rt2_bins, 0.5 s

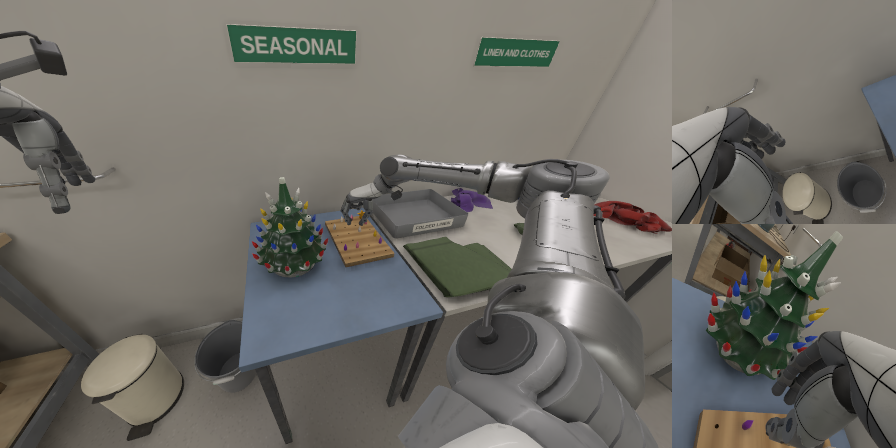R 610 -511 169, 10 3 -99, 75 65 10, 23, tips 15 30 135, 26 70 135, 7 70 135, -11 43 71. L 628 72 444, 0 0 -100, -100 0 0, 104, tips 9 10 133, 25 -112 135, 6 -113 135, -11 -113 131. Base. Head -37 33. Camera 126 -56 588, 67 -51 -55, -61 -80 0

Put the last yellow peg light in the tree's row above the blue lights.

0 136 78 104 128 143 57 197 128 128 128 128 128 128 128 128 128 128 128 128 128 128 128 128 128 128 0 128 128 128 128 128 128 128 128 128 128 128 128 128 128 128 128 128
